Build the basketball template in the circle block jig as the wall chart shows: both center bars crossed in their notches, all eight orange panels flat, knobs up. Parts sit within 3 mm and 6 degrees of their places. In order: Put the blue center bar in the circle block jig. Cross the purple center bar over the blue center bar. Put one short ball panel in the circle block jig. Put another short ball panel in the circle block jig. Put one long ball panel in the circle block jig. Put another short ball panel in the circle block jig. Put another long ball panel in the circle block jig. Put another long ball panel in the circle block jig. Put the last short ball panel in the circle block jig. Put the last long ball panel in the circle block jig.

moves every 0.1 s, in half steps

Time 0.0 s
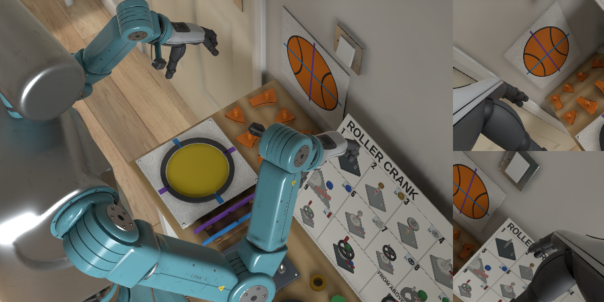C559 R532813431500600500583500556096t515488623i521606624m504606625e493821376 L465830510500600500417500444096t515512623i521394624m504394625e396835504

hold
B500500494
B500500479
B500500461
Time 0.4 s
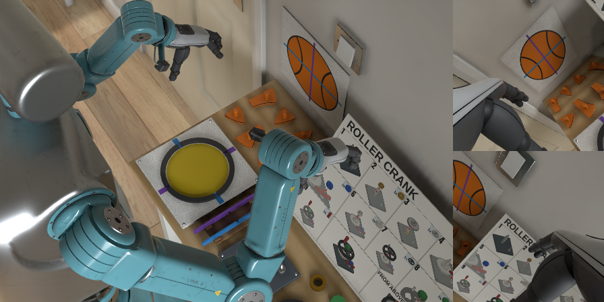C559 R532813425500600500585500552096t515488623i521606624m504606625e492821374 L469830507500600500415500448096t515512623i521394624m504394625e398835504

B500500449
B500500447
B500500455
B500500471
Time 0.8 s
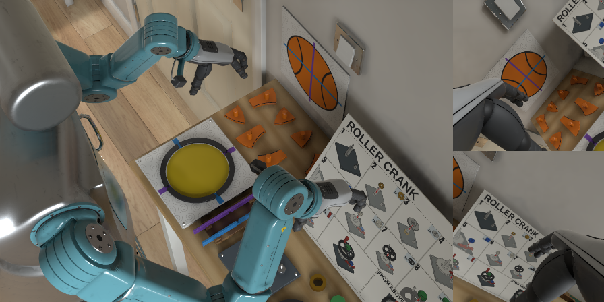C559 R532813405500600500592500539096t515488623i521606624m504606625e484821360 L481830495500600500408500461096t515512623i521394624m504394625e411835503

hold
hold
B500500500
R500506500 L500506500e501508497
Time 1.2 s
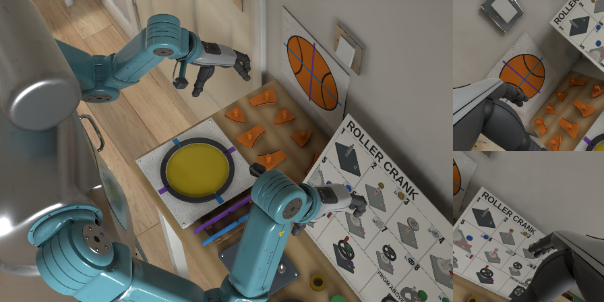C559 R531813404500600500592500538096t515488623i521606624m504606625e483821358 L482830495500600500408500462096t515512623i521394624m504394625e413835502

R502522499e502520496 L502520499e502524492
R502538499e505534492 L500538500e502540489
R501550502e503544491 L501552502e500550488
R501554502e502548492 L501554502e498554489
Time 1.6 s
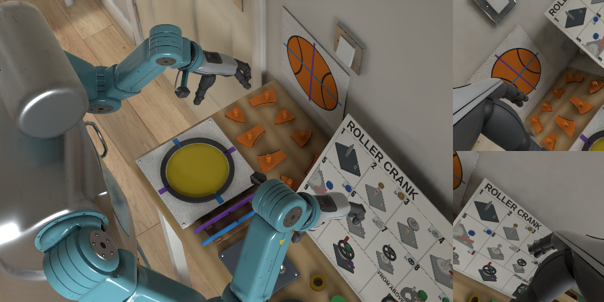C559 R532822404500600500592500538096t515488623i521606624m504606625e483828357 L482839495500600500408500462096t515512623i521394624m504394625e412842500

R500548500e505546492 L500548500500500500500e502548496
R500544500e508542490 L499544498e504538524
R500540500e510538489 L500542500e504528554
R500536500e513536491 L500536500e508522559
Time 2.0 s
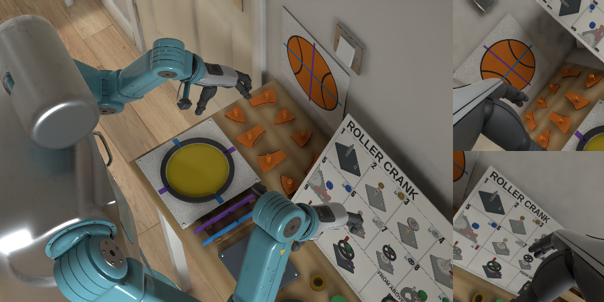C559 R532831404500600500592500538096t515488623i521606624m504606625e485837354 L482849494500600500408500462096t515512623i521394624m504394625e413851505

R498522501e517528496 L500522500e516518542
Le511508521
R499500498
hold
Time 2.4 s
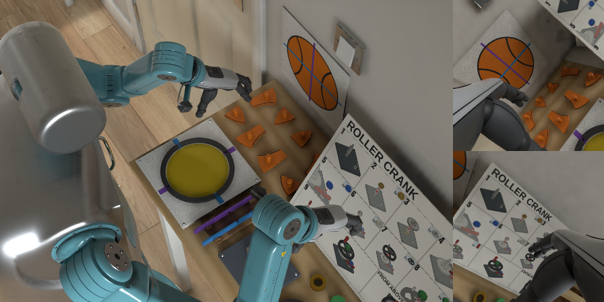C559 R531833404500600500592500538096t515488623i521606624m504606625e487840354 L482850494500600500408500462096t515512623i521394624m504394625e415853511

hold
hold
L500504493500506500500t500499500i500501500m500502500
R500500500 L502508482500514500500t500493501i500507501m500507500
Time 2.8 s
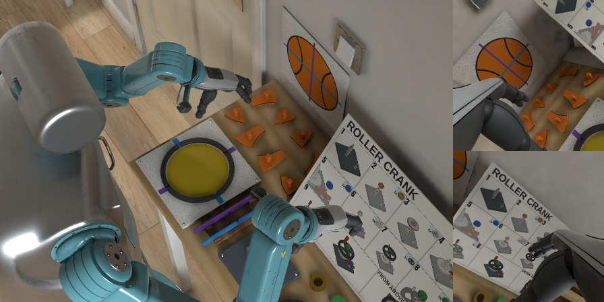C559 R531833404500600500592500538096t515488623i521606624m504606625e487840354 L482851493500600500406500465096t515511623i521396625m504395625e414853511

L505514468500524500500t500489501i500512501m500512500
L508520454500532500500t500485501i500514501m500512500
L510528439500544500500t500487500i500512500m500512500
L513532429500552500500t500488500i500511500m500512500
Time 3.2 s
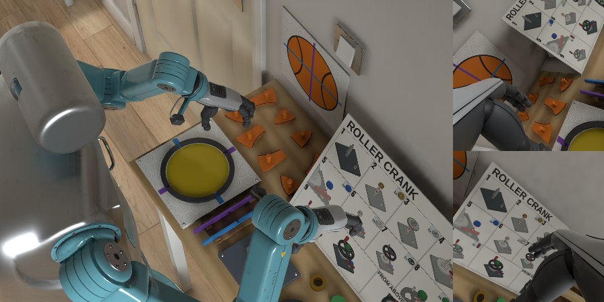C559 R531833404500600500592500538096t515488623i521606624m504606625e487840354 L484855483500600501400500491069t515495624i521412626m504410625e413854509

L516536422500558500500t500487500i500511500m500512500
L516538415500562500500t500487500i500512500m500512500
L517538413497564499500t500489500i500512500m500512500
L517540413497564499500t500491500i500512500m500512500
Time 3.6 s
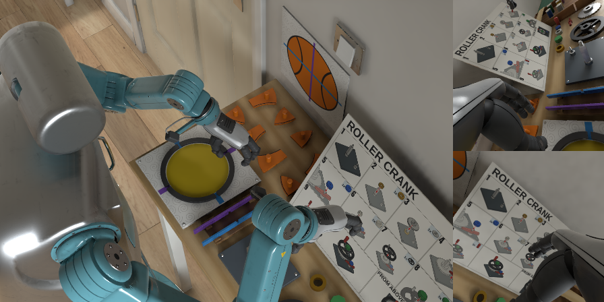C559 R531833404500600500592500538096t515488623i521606624m504606625e487840354 L487863465500600501406499535040t515481624i521427626m504425625e415854508

L517540413497564499500t500491500i500513500m500512500
L516538415499562498500t500491500i500506500m500511500e534486494
L516534425499556498500t500491500i500506500m500505500e540478503
L512534435500548500500t500496500m500504500e538482496
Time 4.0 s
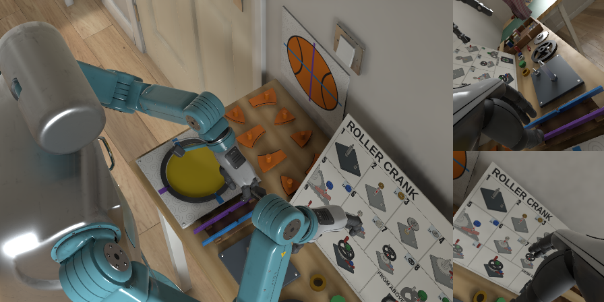C559 R531833404500600500592500538096t515488623i521606624m504606625e487840354 L490871448500600501429500570019t515470625i521436626m504436625e421852506

L509534449498538501500i500501500m500501500
L507534460498530501500t500493498i500506498m500504499
L505532475499520498500t500498500i500501500m500501500
L502530489t500495499i500504499m500502499
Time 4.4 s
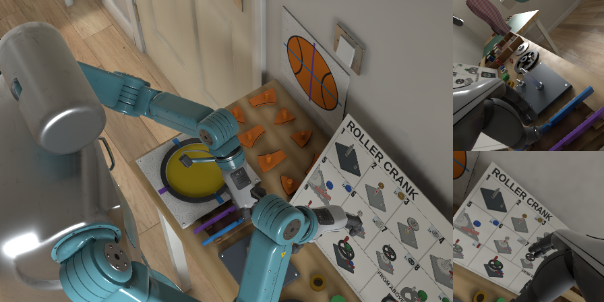C559 R531833404500600500592500538096t515488623i521606624m504606625e487840354 L492878441500600501444500583012t515467624i521440625m504439625e426850503

L501524497t500502501i500498501m500499501
L500516500498500501500m500499500
L500508500
L500502500500500500500i500499500
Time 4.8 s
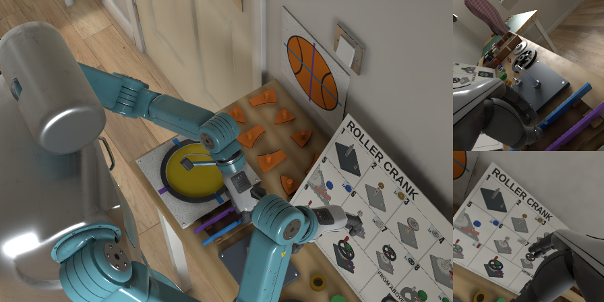C559 R531833404500600500592500538096t515488623i521606624m504606625e487840354 L492881441500600500444500583015t515468625i521439626m504438625e425851503

hold
hold
L500508500
L500516500
L500522500
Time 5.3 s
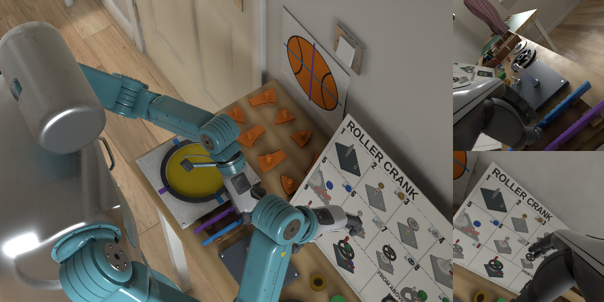C559 R531833404500600500592500538096t515488623i521606624m504606625e487840354 L492883441500600500444500583015t515468625i521438626m504438625e424851503

L500520500
hold
L500504500
hold
hold
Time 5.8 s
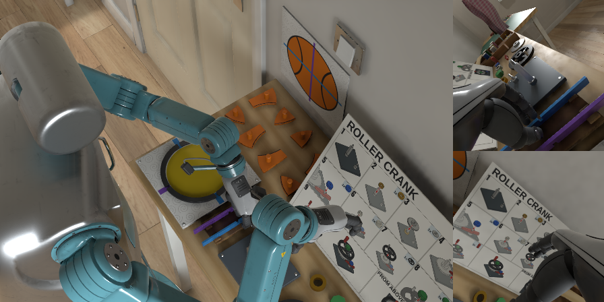C559 R531833404500600500592500538096t515488623i521606624m504606625e487840354 L492885440500600500444500583015t515468625i521438626m504438625e424852502

hold
Lt500494500i500506500m500505500
hold
Lt500494500i500506500m500505500
Lt500494500i500506500m500505500
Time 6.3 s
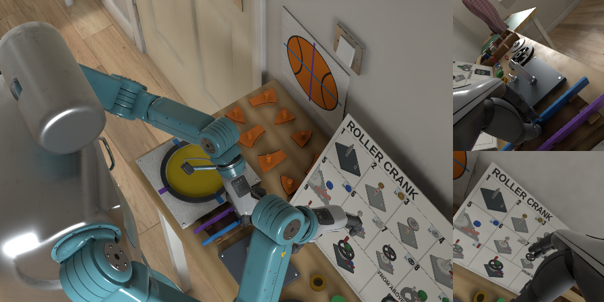C559 R531833404500600500592500538096t515488623i521606624m504606625e487840354 L492885440500600500444500583004t515462625i521444626m504443625e424852502

Lt500495500i500506500m500505500
Lt500500499i500501499m500503500
Lt500493498i499505498m500501499
Lt501487495i499507496m500502498
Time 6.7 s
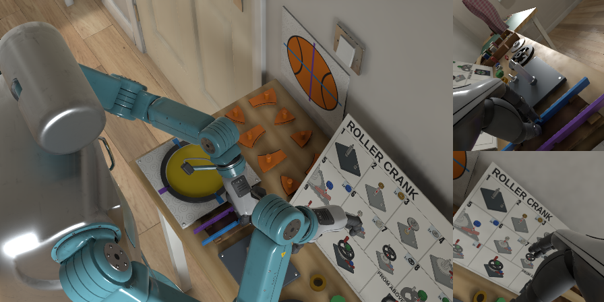C559 R531833404500600500592500538096t515488623i521606624m504606625e487840354 L492885440500600500444500583002t515462625i521446626m504445626e424852502

Lt501483494i499510496m500503498
hold
L500494500t501486495m500504498
L500486500
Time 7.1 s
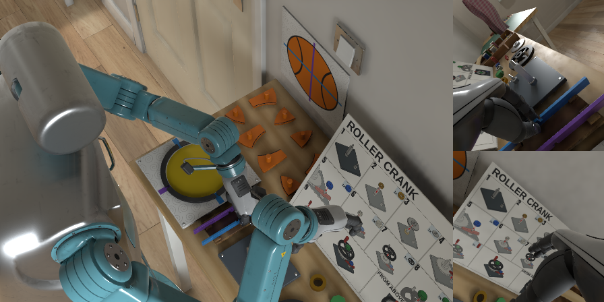C559 R531833404500600500592500538096t515488623i521606624m504606625e487840354 L492885440500600500444500583000t515460624i521446626m504445625e424852502

L501476502500502500500
L499468503500504500500
L492468510500514500500
L483478521498530501500
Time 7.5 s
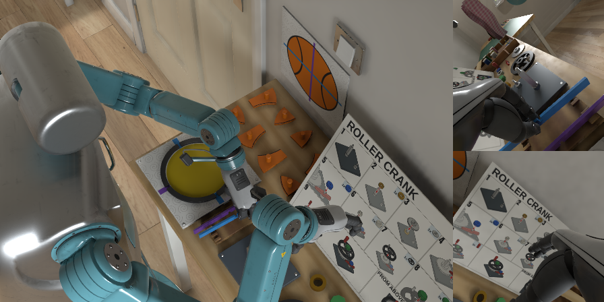C559 R531833404500600500592500538096t515488623i521606624m504606625e487840354 L491879442500600500450500587000t515460624i521446626m504445625e425850504

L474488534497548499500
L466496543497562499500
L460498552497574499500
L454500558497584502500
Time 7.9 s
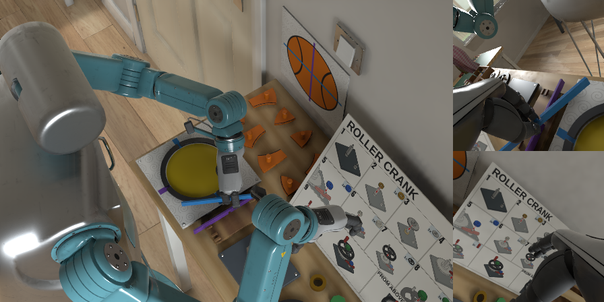C559 R531833404500600500592500538096t515488623i521606624m504606625e487840354 L483878451501600498495502600000t515460624i521446626m504445625e426845513

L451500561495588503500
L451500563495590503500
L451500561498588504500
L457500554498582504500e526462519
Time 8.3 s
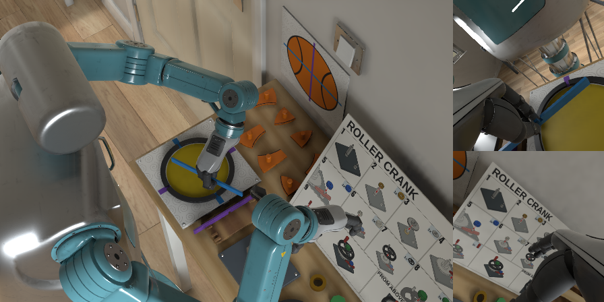C559 R531833404500600500592500538096t515488623i521606624m504606625e487840354 L473877464497600496555505583000t515460624i521446626m504445625e430839518

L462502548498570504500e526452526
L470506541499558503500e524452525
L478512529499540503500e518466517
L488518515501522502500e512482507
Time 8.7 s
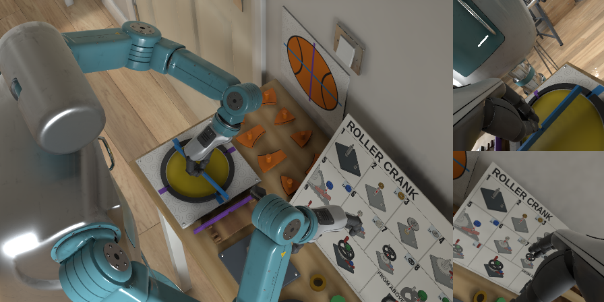C559 R531833404500600500592500538096t515488623i521606624m504606625e487840354 L467879471494600496581507558000t514456623i521448625m504448624e434831523

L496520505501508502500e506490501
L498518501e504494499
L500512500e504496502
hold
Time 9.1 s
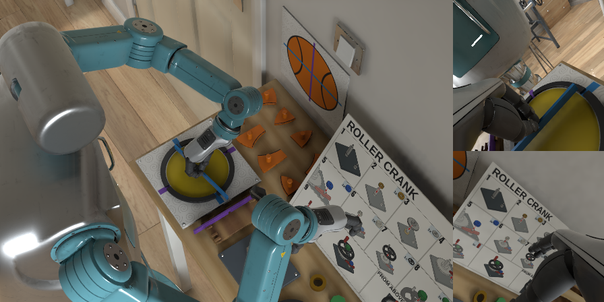C559 R531833404500600500592500538096t515488623i521606624m504606625e487840354 L467882472494600497583507556000t514456623i521448625m504448624e435829523

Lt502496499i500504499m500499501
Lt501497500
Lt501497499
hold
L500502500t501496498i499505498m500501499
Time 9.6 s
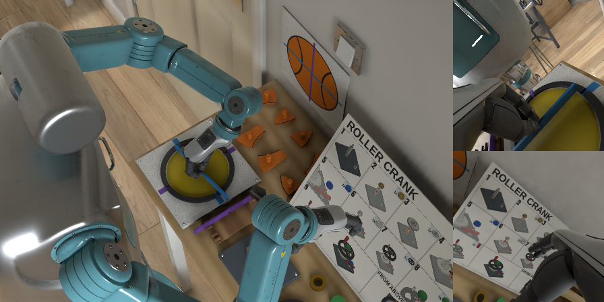C559 R531833404500600500592500538096t515488623i521606624m504606625e487840354 L467882472494600497583507556000t515456623i521447626m504447625e435829523

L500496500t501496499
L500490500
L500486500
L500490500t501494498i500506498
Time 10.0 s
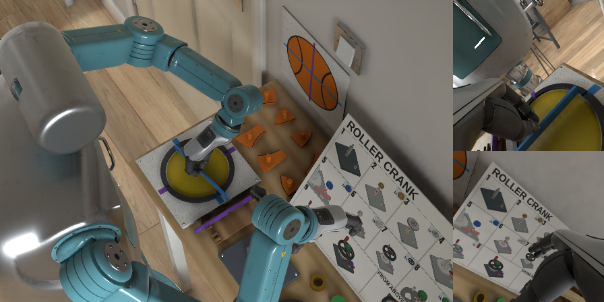C559 R531833404500600500592500538096t515488623i521606624m504606625e487840354 L467880472494600497583507556000t514457624i521448625m504447624e435828524

Lt502493498m500501500
Lt502492497i500507498
Lt502491497i499507497
Lt502490496i499508496m501502499
L501500497502498499500t502492497i499506497m500501499
L504500495501494497500t501500499i499500499m500497500
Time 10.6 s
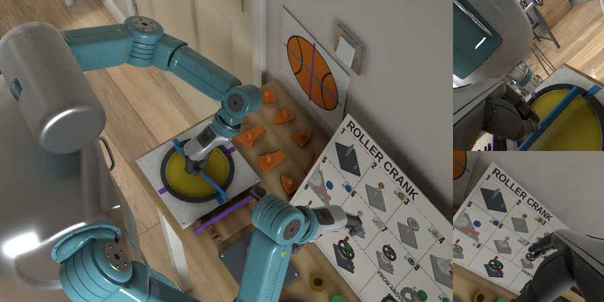C559 R531833404500600500592500538096t515488623i521606624m504606625e487840354 L467879471494600497582507557000t514456623i522448625m504448624e435828524

L507500493501490494500t501510500i500492500m500492501
L508502490503486493500t500513501i500490500m500491501
L507502488506484494500
L506500491504486495500t500506501i500496501
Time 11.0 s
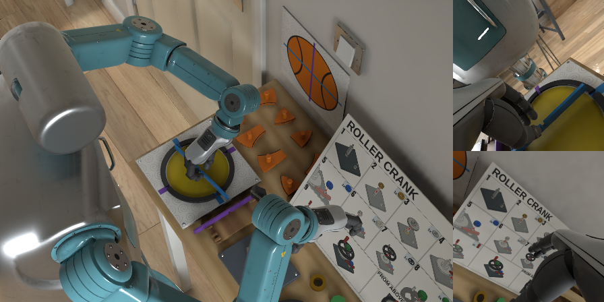C559 R531833404500600500592500538096t515488623i521606624m504606625e487840354 L469880469498600499577502564013t514467624i521439625m504439625e435829524

L506500494502492496500t501501500
Lt501500500
hold
hold
L500508500
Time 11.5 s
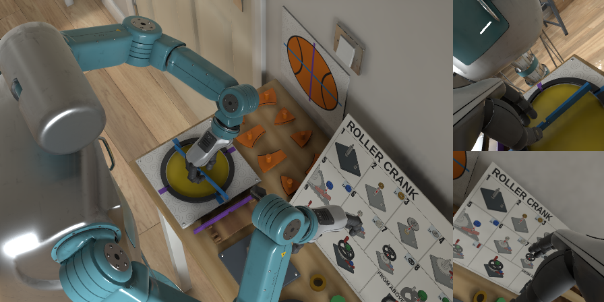C559 R531833404500600500592500538096t515488623i521606624m504606625e487840354 L469880469500600500575500567015t515468624i521438626m504438625e435829524

L500516500
L500522500
L500520500
L500512500
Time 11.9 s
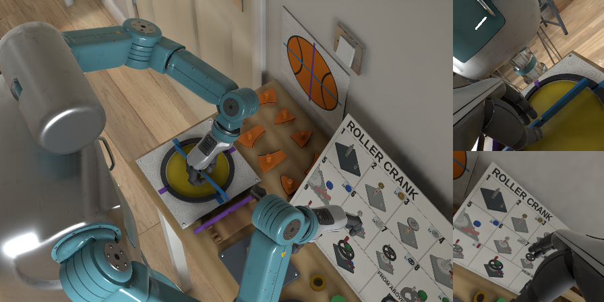C559 R531833404500600500592500538096t515488623i521606624m504606625e487840354 L469883469500600500575500567015t515468624i521438626m504438625e434830524

hold
hold
Lt500498500i500504499m500502500
Lt500496500i500507499m500504500
Lm500504500
